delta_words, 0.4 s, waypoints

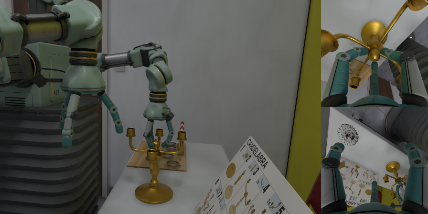R -170 156 535, 0 100 0, 10 0 99, 142, tips 0 -82 147, 71 41 147, -71 41 147. L -5 271 809, -1 100 0, -55 0 -84, 38, tips 0 27 147, 23 -14 146, -23 -13 146. Base. Camera 464, 1 17 99, 100 -4 0

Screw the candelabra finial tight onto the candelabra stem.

R away 1 tipaway 0 L ccw 61t500500500i500500500m501500500 B500500500
